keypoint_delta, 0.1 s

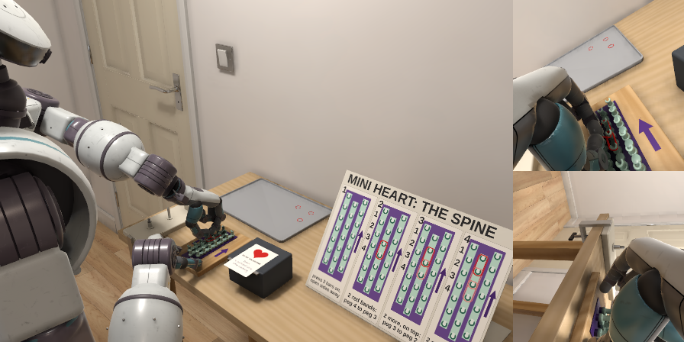R -227 802 1148, 52 62 59, -71 -6 70, 43, tips 13 15 152, 21 103 153, 8 55 93. L -168 790 1238, 6 100 -3, -70 2 -71, 0, tips 24 -48 133, 28 -62 134, 9 -56 79. Camera 832, -2 44 90, 100 5 0

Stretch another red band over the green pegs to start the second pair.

R502513503495503498502506492t513501501i504495500m500500500 L502503501497500497503500504t501497497i500498498m500500507
